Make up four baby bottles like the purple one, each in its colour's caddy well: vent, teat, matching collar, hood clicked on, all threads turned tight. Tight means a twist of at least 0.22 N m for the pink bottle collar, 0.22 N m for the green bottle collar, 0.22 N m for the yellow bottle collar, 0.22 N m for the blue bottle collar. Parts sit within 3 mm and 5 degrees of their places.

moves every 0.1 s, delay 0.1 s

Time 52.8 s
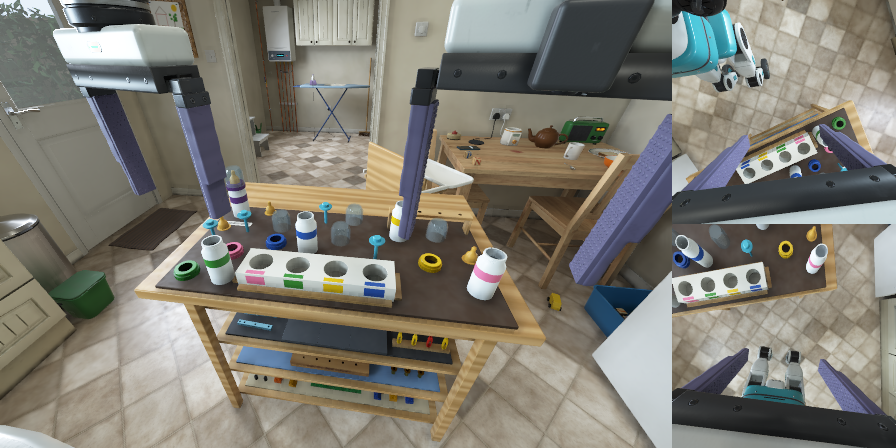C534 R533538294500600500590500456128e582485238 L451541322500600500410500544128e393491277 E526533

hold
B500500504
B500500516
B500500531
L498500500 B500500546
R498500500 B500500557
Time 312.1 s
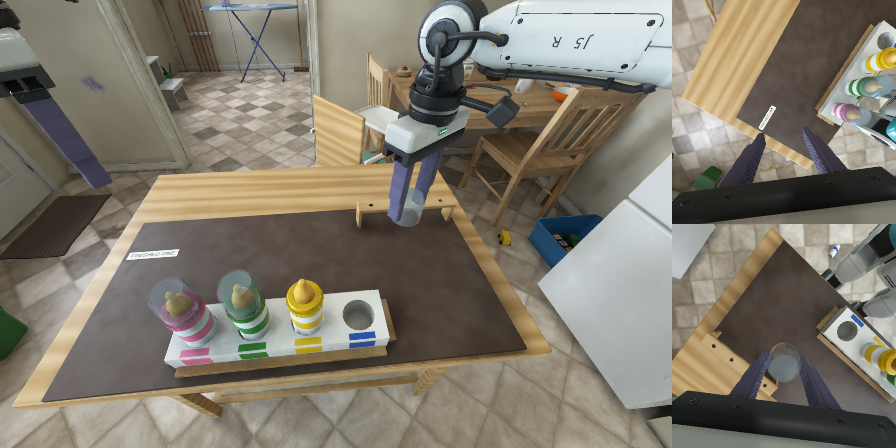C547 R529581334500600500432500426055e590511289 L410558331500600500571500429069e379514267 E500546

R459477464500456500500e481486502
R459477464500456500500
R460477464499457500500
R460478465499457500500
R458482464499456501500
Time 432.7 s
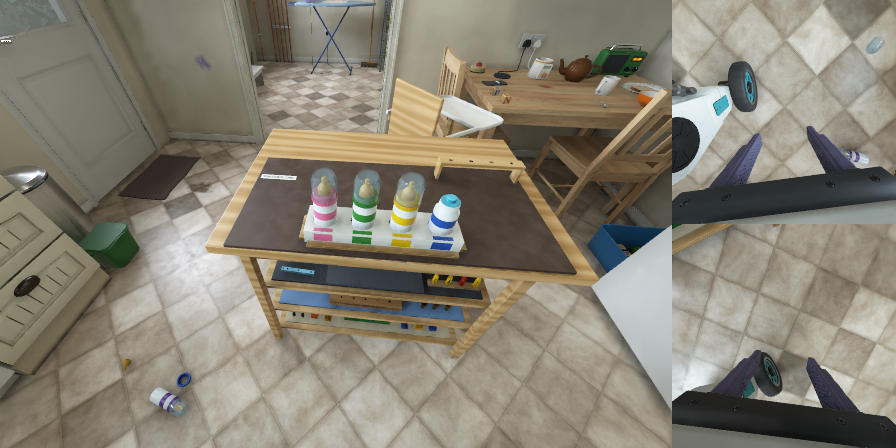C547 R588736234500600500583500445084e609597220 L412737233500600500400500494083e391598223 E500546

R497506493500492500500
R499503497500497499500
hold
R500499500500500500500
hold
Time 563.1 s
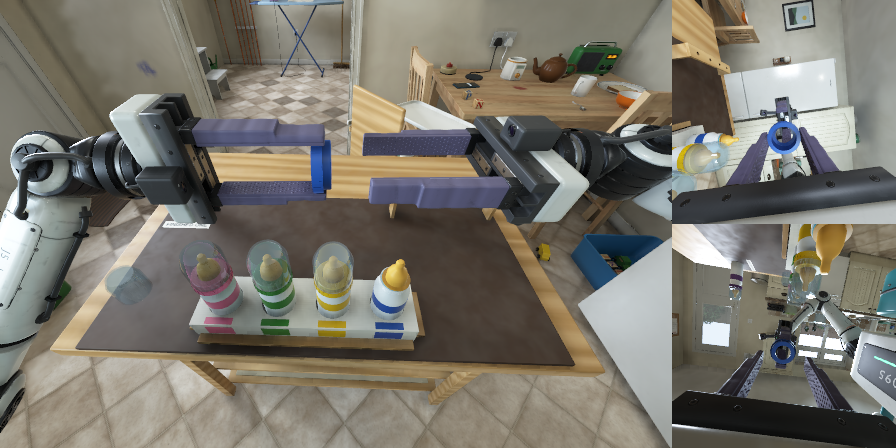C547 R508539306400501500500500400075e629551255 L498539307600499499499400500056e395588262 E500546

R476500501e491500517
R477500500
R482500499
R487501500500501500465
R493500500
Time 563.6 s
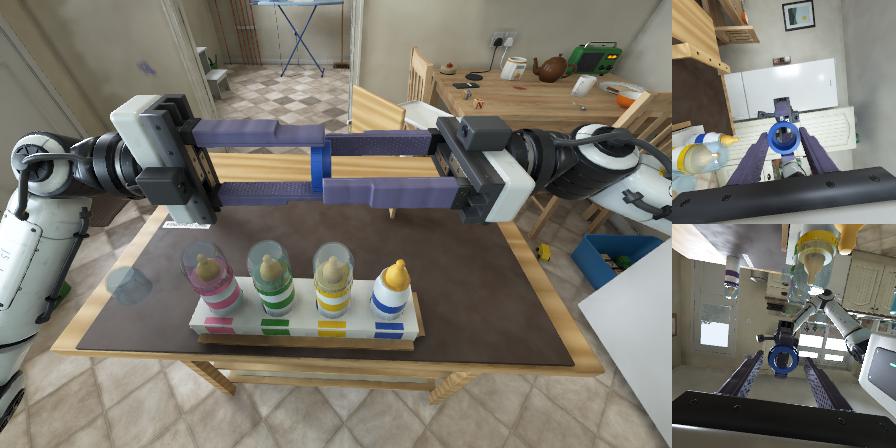C547 R497539307400500500500499400075e625552263 L498539307600499499499400500056e395588262 E500546

R497500500500500500500
hold
hold
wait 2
L500500501500500501516
hold
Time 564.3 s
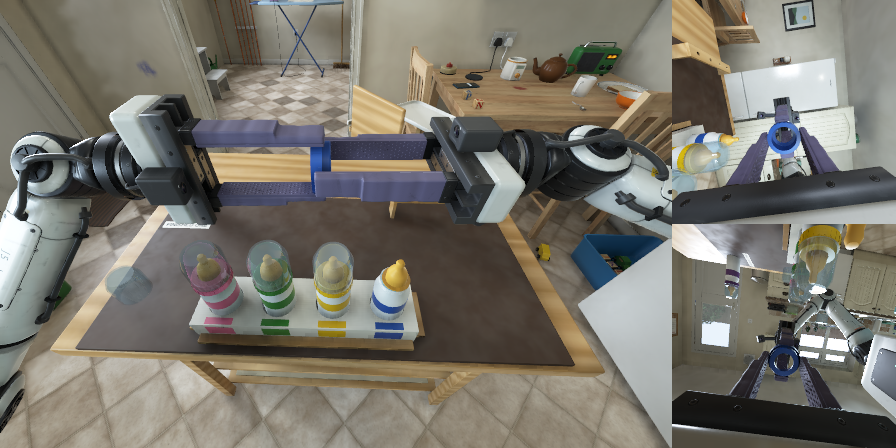C547 R495539307400500501499500400056e624552264 L498539307600500499500400500056e395588262 E500546

L500500500500500500500
hold
hold
hold
L495500500
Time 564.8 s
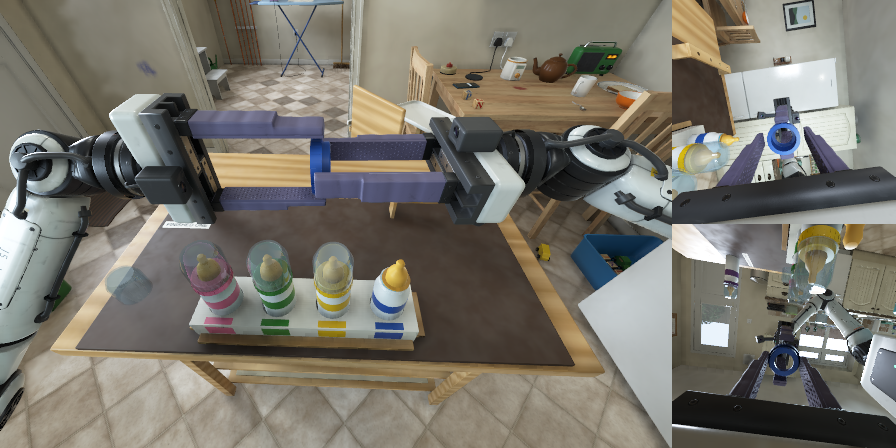C547 R495539307400500500500500400056e624552265 L498539307600500499500400500072e395588262 E500546

L486500500
L475501500e492501489
L466501500e489500486
L464500500e488498486
L468500500
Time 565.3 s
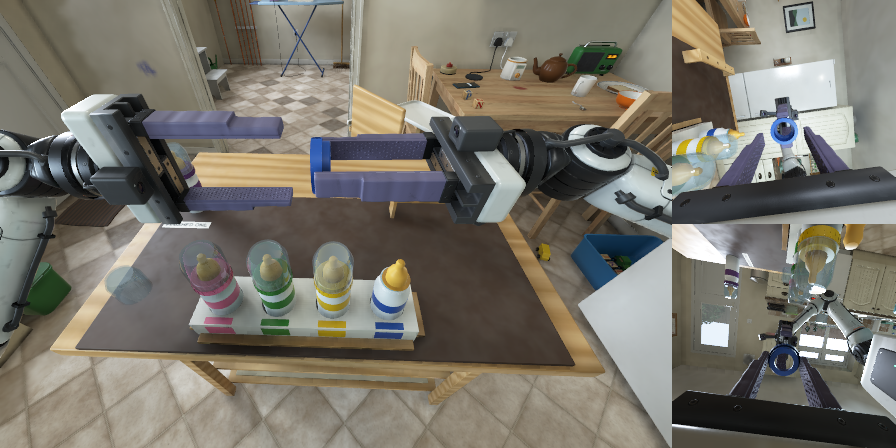C547 R495539307400500500500500400056e624552265 L484539307600500500500400500072e390587256 E500546

L477500500
hold
L498500500
hold
hold
R500496500510500495500 L497503501495500507500
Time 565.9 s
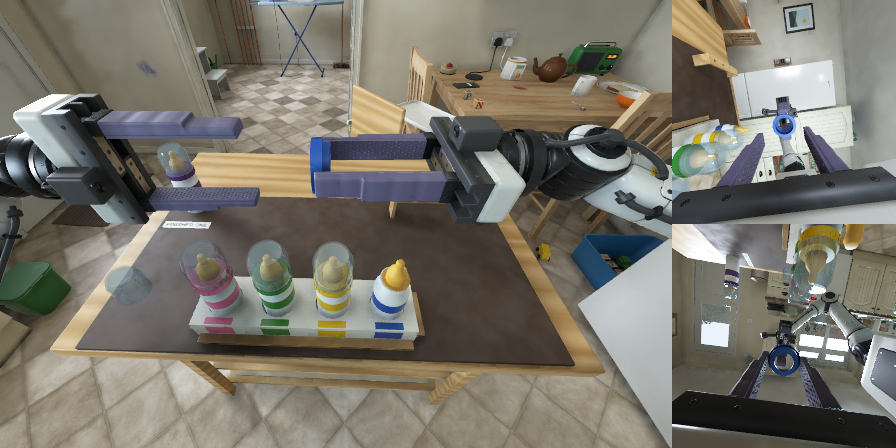C547 R495539307400500500500500400056e624552265 L478539307600500499500400500072e388587254 E500546

R501491499521499488500 L493506501489499515500
R505485498529496483500 L489509501484497522500
R510483497534493480500 L485512502480496526500
R517489495536490479500 L482513503479493528500
R523499492536488478500 L480512503480491528500
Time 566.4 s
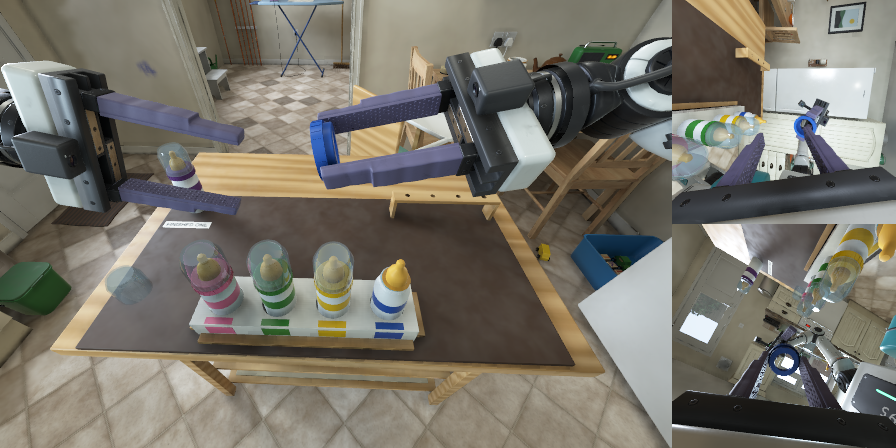C547 R498533305404527499513544411056e623537268 L472544308594535499534410527072e377565260 E500546

R526509491535485478500e501481498 L480511503482489528500
R526518492533482478500e499484500 L480511502483487528503
R522525493531478478500e495490506 L480511502484485528500
R517530494530476478500e492492510 L479510503486484528500
R514532496528474478500e488491513 L478509503488482529500e509461516
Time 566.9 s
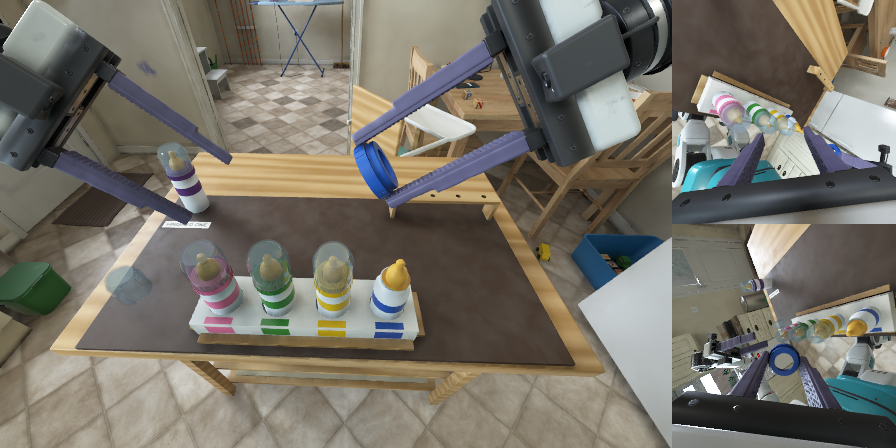C547 R510539301421561500555572457056e622531268 L462549309567574499560446560075e378550269 E500546

R512532497525472478500e485491516 L478508502490481529500e504453511
R511531498522470478500e482492519 L478507502492480528500e507452507
R510532498520468478500e479493521 L479506502494480527500e511456507
R509532499518466478500e476494522 L482505502496482525500e513462507
R508531499515465478500e474494522 L486503502498485520500e513468505
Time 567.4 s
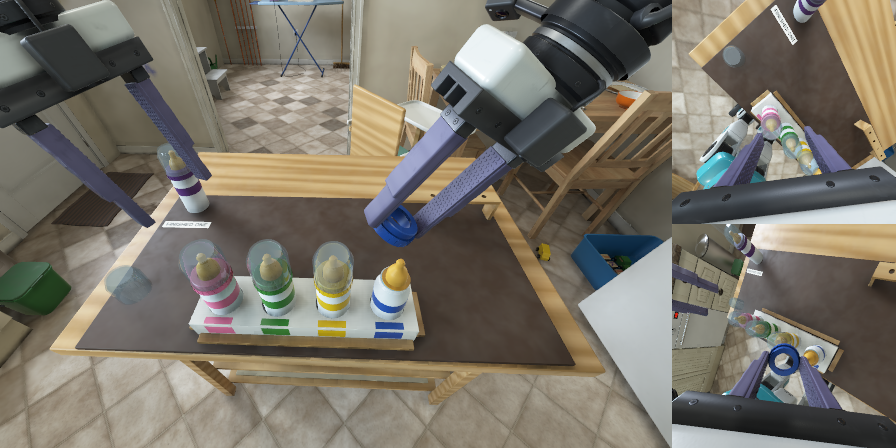C547 R517559300456590499584541535056e611526280 L450554311515599500547493588075e385523277 E500546

R507529499512464479500e471494522 L492502501500491512500e508479501
R507526500509464479500e469495521 L497501500500497505500e503489499
R506521500506467481500e470496518
R505515500503473484500e474496514 L500500500500500500500e499495497
R503508500501484491500
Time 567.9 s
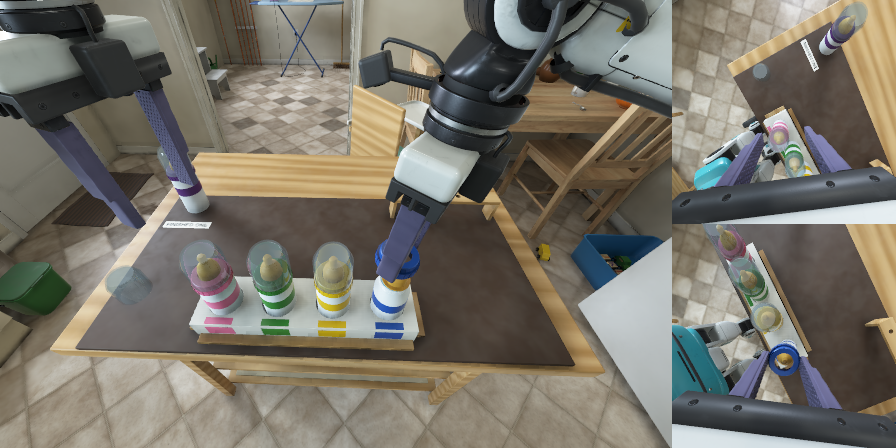C547 R521572299494600499551504586056e596524290 L447554311500600499537501593075e387516276 E500546

R501502500501494497500
L501500500
R500500500500500500500
hold
hold
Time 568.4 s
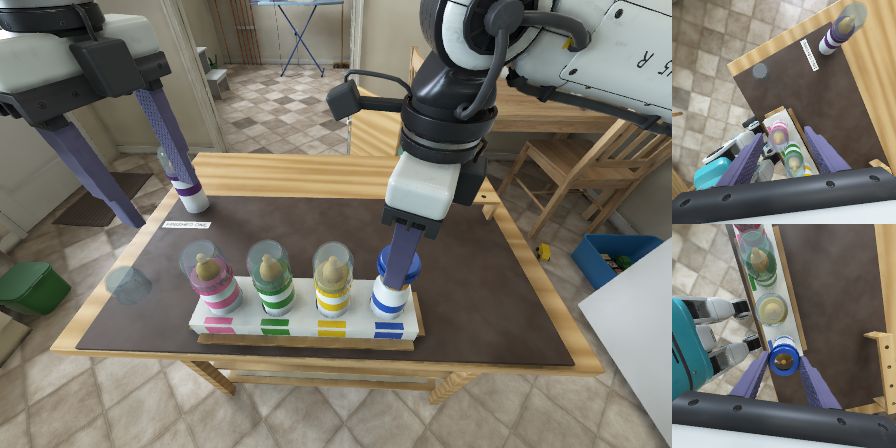C547 R522574300500600500543500590056e595523291 L447554311500600499537501593075e387516276 E500546

R500500500500499499500
hold
R500500500500500500500
hold
R500502499
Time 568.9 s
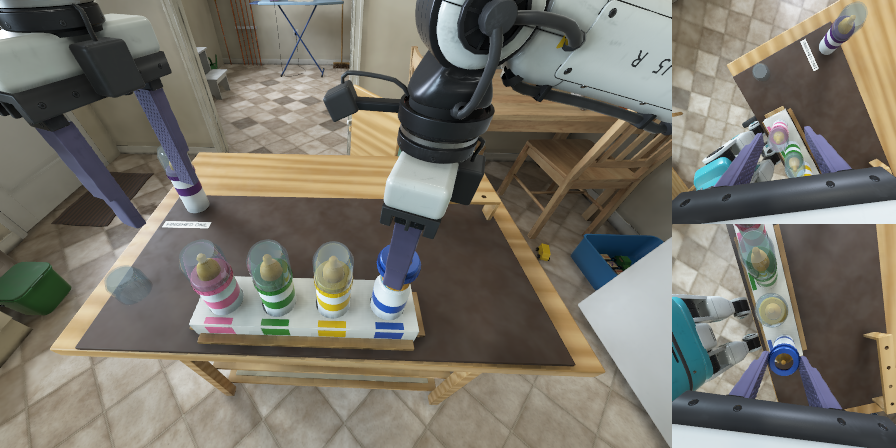C547 R522574300500600500542500591056e594523291 L447554311500600499537501593075e387516276 E500546

R501514499
R502525499
R502523500500500501500
R501515500
R500508499
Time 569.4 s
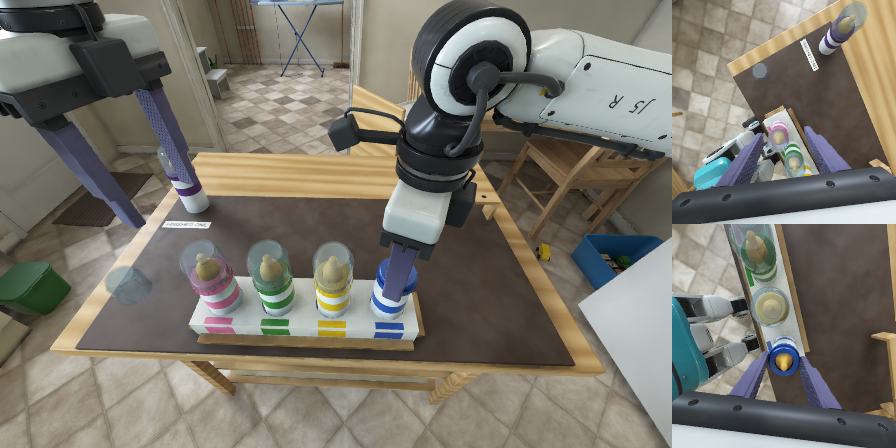C547 R522582299499600500542500591056e596528291 L447554311500600499537501593075e387516276 E500546

hold
hold
hold
R500504499499524500500
R500504499499548500500
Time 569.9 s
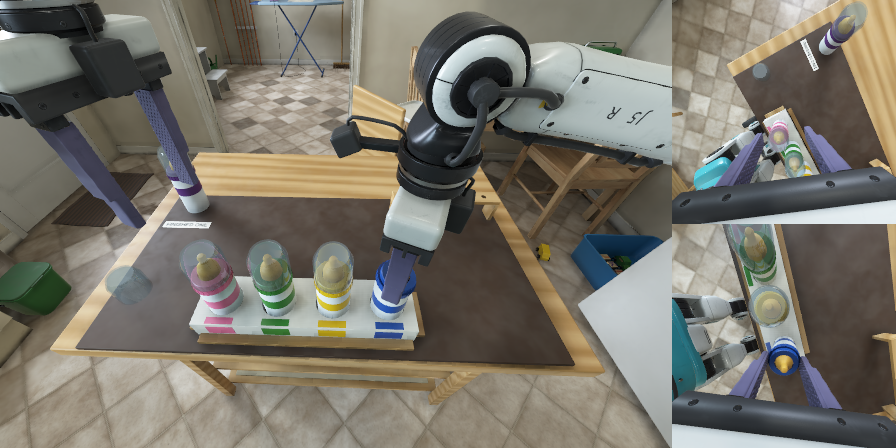C546 R522583299499600500546500589056e596528291 L447554311500600500537501593075e387516276 E500546

R500504499499557500500e499493499
R500504499499557500500e501490498
R500504499499557500500
R500505499499558500500
R500505499499558500500
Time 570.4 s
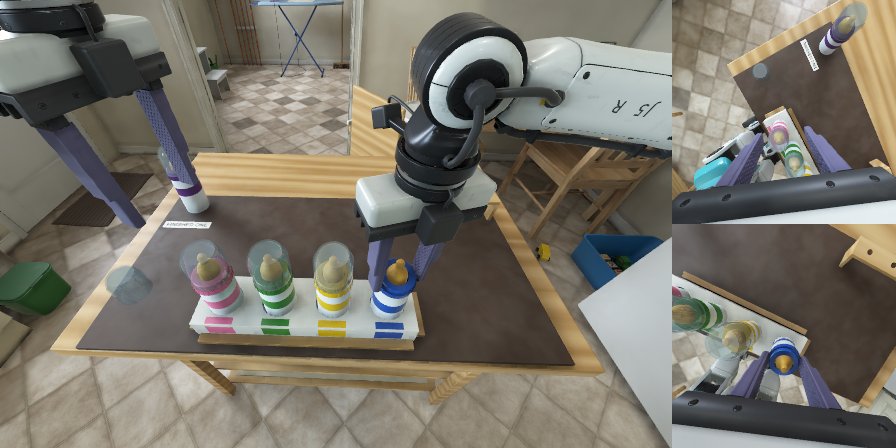C546 R522583299500600501599500515056e596524290 L447554311500600500537501593075e387516276 E500546

R500505499499558500500
R501505500499558500500e500492498
R501505500500558500500
R500505500500558500500
R500505500499558500500
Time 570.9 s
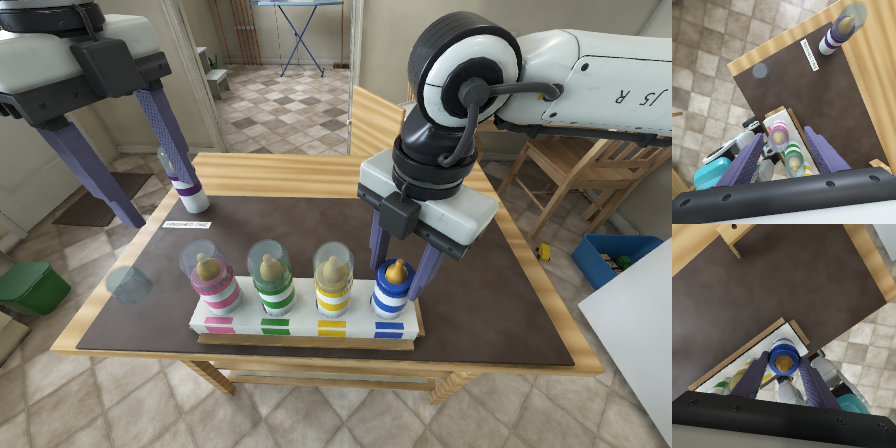C546 R522583300500600501560501420056e596520289 L447554311500600499537501593075e387516276 E500546

R501505500499558500500
R502505499500558500500e501491497
R502505499500558500500e501489496
R502506499499558500500
R502506499499558500500
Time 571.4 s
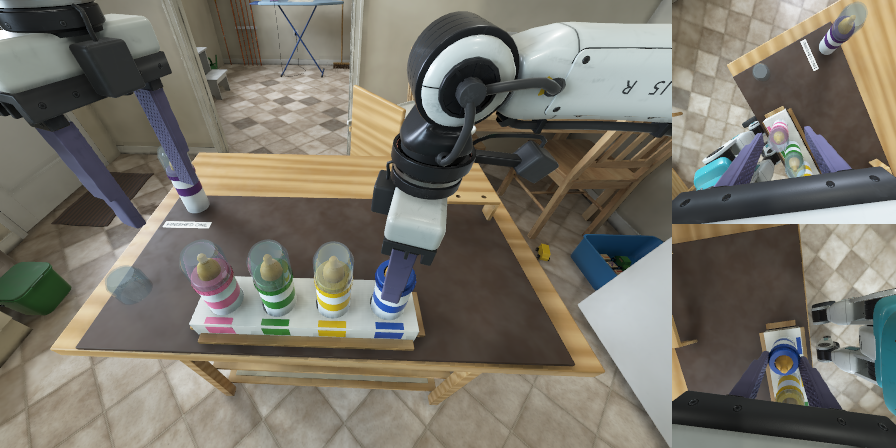C546 R521582300500600501449500414056e596514288 L447554311500600500537501593075e387516276 E500546

R502506499499558499500
R503506499499558499500
R503506498499558499500e499489496
R502506498499558499500e498488496
R502506498499558499500e498489497
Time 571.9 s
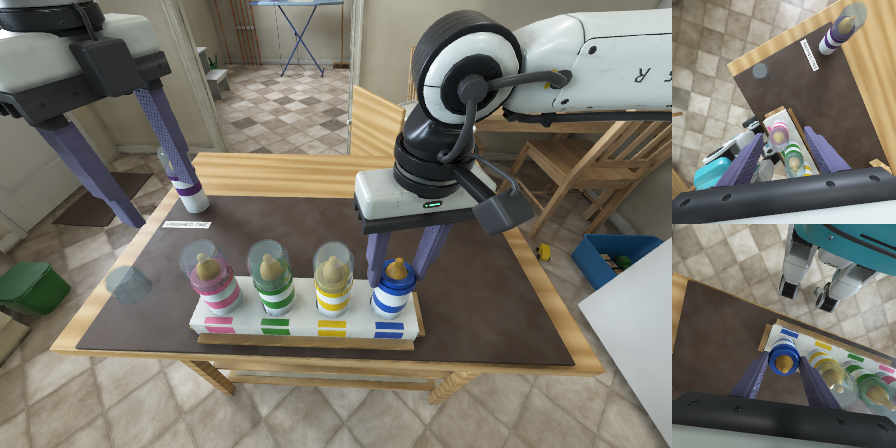C547 R522582300499600501400499505056e596509286 L447554311500600499537501593075e387516276 E500546

R502506497499558499500e498490497
R501503499499558500500e498489496
R501503499499558500500
R501503499500554500500
R501503499500534500500
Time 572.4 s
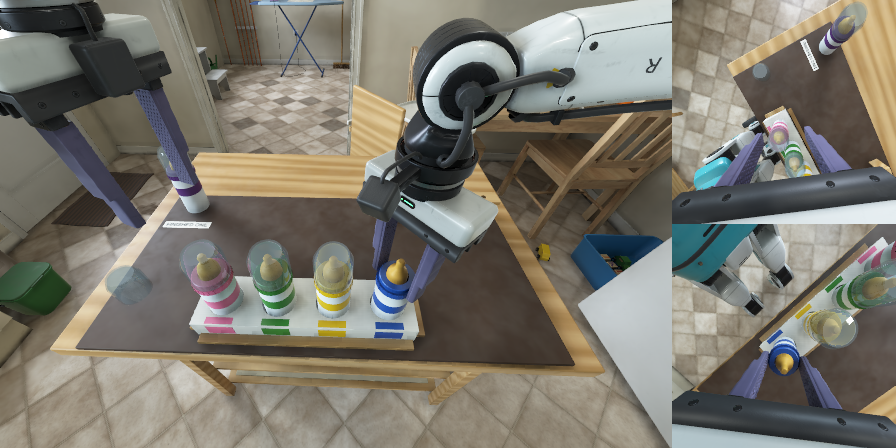C547 R522584300500600500456500590056e595503283 L447554311500600499537501593075e387516276 E500546

hold
hold
hold
R500500500
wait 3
R500500500500500500510
hold
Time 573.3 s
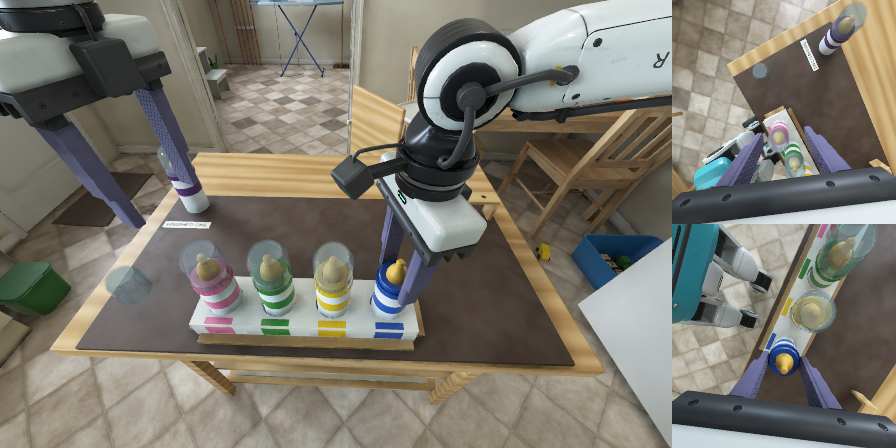C547 R522584300499600500475500597056e595503283 L447554311500600499537501593075e387516276 E500546

L500500500
hold
hold
hold
R500499500
R501495500
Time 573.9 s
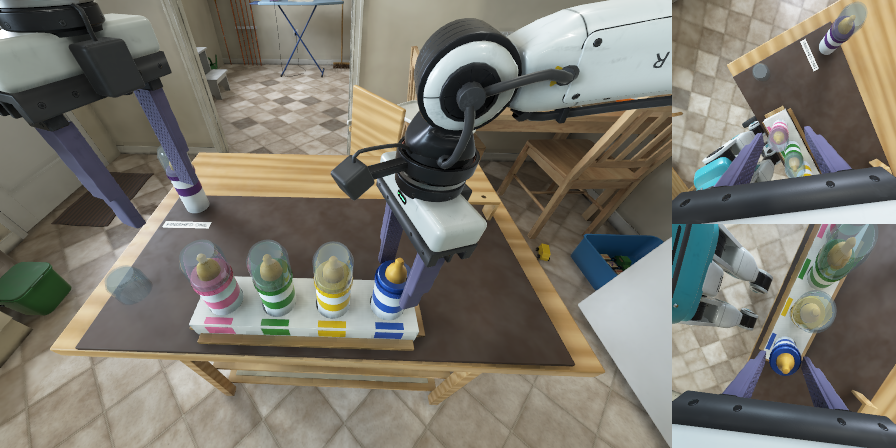C547 R522583300499600500475500597066e595503283 L447554311500600499537501593075e387516276 E500546

R501488500501496501500 L504501499
R501480499502486505500 L516503498e506489501
R503475499503475509500 L531505496e514477503
R507475499505466513500 L546506494500499500500e525474510
R510477499508460515503 L556508492e534481518
